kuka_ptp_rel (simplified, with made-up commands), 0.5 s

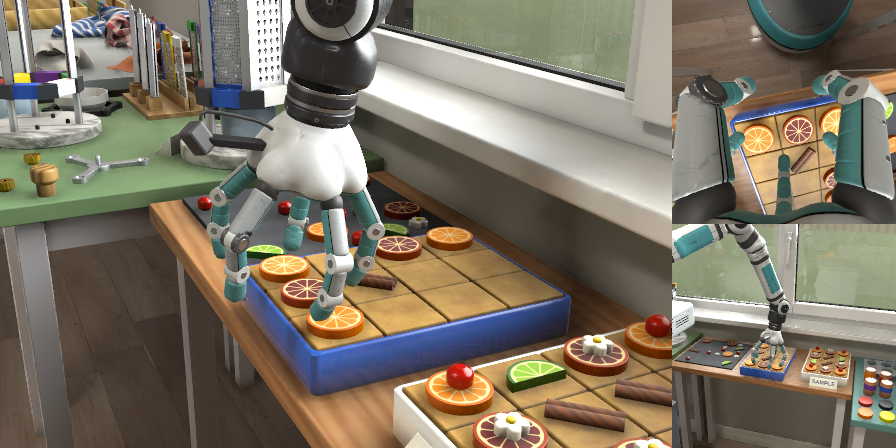R joints 36 58 95 4 40 -65, 459 -275 92, -16 16 -97, 89 45 -7, 110, tips 0 -62 147, 60 -19 147, 37 51 146, -37 52 146, -60 -20 147. Torso joints 802. Base. Camera 212 -940 400, 38 85 -35, 91 -41 -1

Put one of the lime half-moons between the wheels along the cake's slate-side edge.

PTP_REL {A1 -11.50, A2 -4.69, A3 8.56, A4 3.17, A5 -4.28, A6 5.23}
GRIP(84.6)
SET_thumb({thumb_x 0.0, thumb_y 13.2, thumb_z 0.0})
SET_index({index_x -12.8, index_y 4.3, index_z 0.0})
SET_middle({middle_x -8.4, middle_y -11.8, middle_z 0.0})
SET_ring({ring_x 8.0, ring_y -11.4, ring_z 0.0})
SET_little({little_x 13.0, little_y 4.1, little_z 0.0})
